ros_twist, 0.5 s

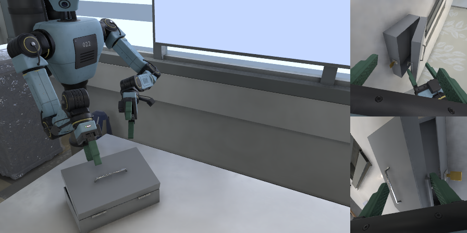R 499 -415 126, 53 -29 -80, -70 39 -60, 76. L 476 -201 149, 48 -75 -45, 25 -38 89, 110. Camera 1081 -968 653, -43 79 -43, 88 48 1

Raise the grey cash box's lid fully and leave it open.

right_twist: {linear: {x: 0.100, y: -0.055, z: 0.144}, angular: {x: 0.00, y: 0.01, z: 0.00}}
right_gripper: {position: 0.035}
left_twist: {linear: {x: 0.000, y: 0.000, z: 0.000}, angular: {x: 0.00, y: 0.00, z: 0.00}}
left_gripper: {position: 0.110}
